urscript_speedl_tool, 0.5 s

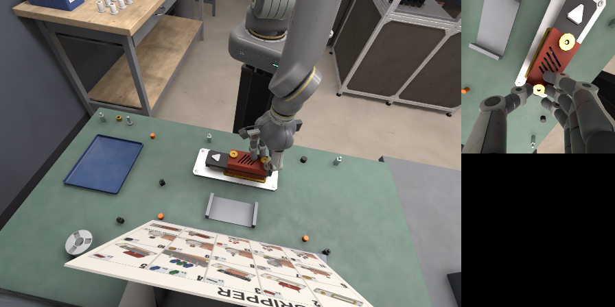R 155 542 388, 1 100 0, -23 0 97, 21, tips 0 -22 176, 30 18 177, 0 23 179, -30 18 177. Base. Camera 641, 7 80 59, 100 -9 0

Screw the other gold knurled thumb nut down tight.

speedl(in_tool([0.000, 0.000, -0.002, 0.00, 0.01, 0.06]), a=5)
rq_move(216)
set_thumb([0.000, -0.012, 0.003])
set_index([0.000, 0.005, 0.000])
set_middle([0.000, 0.019, 0.004])
set_ring([0.000, 0.004, 0.000])
set_base([0.000, 0.000, 0.000])
